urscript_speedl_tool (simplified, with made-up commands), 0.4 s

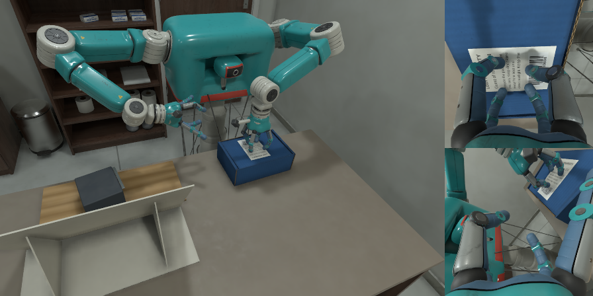R -44 523 768, 91 24 35, -29 95 11, 40, tips 0 -27 123, 96 0 109, 0 27 123, -93 0 111. L 153 616 750, 0 100 1, -91 -1 40, 45, tips 0 21 123, 35 0 126, 0 -37 125, -21 0 123. Base. Camera 1531, 4 65 76, 100 -6 0

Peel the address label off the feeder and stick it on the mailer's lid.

right: speedl(in_tool([0.000, 0.000, 0.000, 0.00, 0.00, 0.00]), a=5)
right: rq_move(175)
right: set_thumb([0.000, 0.000, 0.000])
right: set_index([0.000, 0.000, 0.000])
right: set_middle([0.000, 0.000, 0.000])
right: set_ring([0.000, 0.000, 0.000])
left: speedl(in_tool([-0.019, 0.019, 0.002, 0.02, 0.02, 0.00]), a=5)
left: rq_move(221)
left: set_thumb([0.000, 0.000, 0.000])
left: set_index([-0.019, 0.000, -0.004])
left: set_middle([0.000, 0.027, -0.006])
left: set_ring([0.000, 0.000, 0.000])
set_base([0.000, 0.000, 0.000])
